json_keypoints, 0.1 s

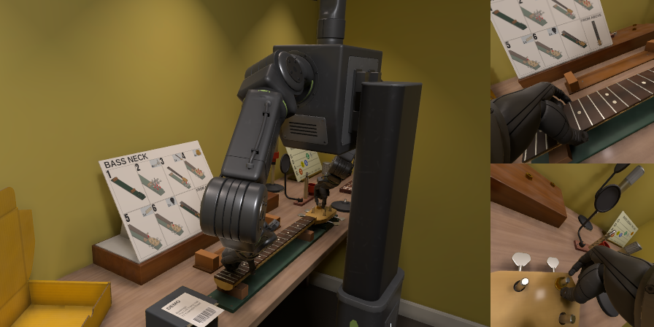R 249 -465 8, 0 -1 -100, 83 -56 0, 14, tips 11 20 105, 13 57 105, 5 36 62, -8 34 56, -18 33 50. L 198 126 5, 2 -44 -90, -100 -5 0, 34, tips 12 -8 105, 13 -71 106, 5 -38 53, -8 -36 47, -18 -35 43. Base. Camera -350 892 525, 56 -79 -24, -81 -59 3
{"right": {"points": [248.6, -463.8, 128.3, 234.7, -455.2, 8.2, 262.6, -474.2, 8.4], "thumb": [11.1, 20.1, 104.7], "index": [12.9, 56.6, 105.0], "middle": [5.1, 36.2, 62.2], "ring": [-8.1, 33.6, 55.7], "little": [-17.9, 32.7, 50.1]}, "left": {"points": [194.9, 178.6, 112.6, 170.6, 124.9, 4.6, 224.7, 127.5, 4.8], "thumb": [12.4, -7.7, 104.7], "index": [12.6, -70.7, 105.6], "middle": [5.5, -37.9, 52.6], "ring": [-8.2, -35.6, 47.3], "little": [-18.4, -34.8, 42.8]}, "base": [0.0, 0.0, 0.000]}

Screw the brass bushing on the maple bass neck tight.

{"right": {"points": [254.2, -453.7, 128.8, 240.8, -445.4, 8.7, 267.9, -463.8, 8.9], "thumb": [12.4, 21.5, 104.7], "index": [12.7, 57.2, 105.2], "middle": [5.0, 36.2, 62.3], "ring": [-8.2, 34.0, 55.0], "little": [-17.7, 32.7, 50.1]}, "left": {"points": [195.1, 178.6, 113.1, 178.0, 125.2, 5.2, 217.4, 127.0, 5.2], "thumb": [14.2, -22.6, 103.6], "index": [13.2, -56.4, 104.2], "middle": [5.5, -38.0, 52.5], "ring": [-8.2, -35.8, 47.3], "little": [-18.2, -34.9, 42.7]}, "base": [0.1, 0.0, 0.000]}
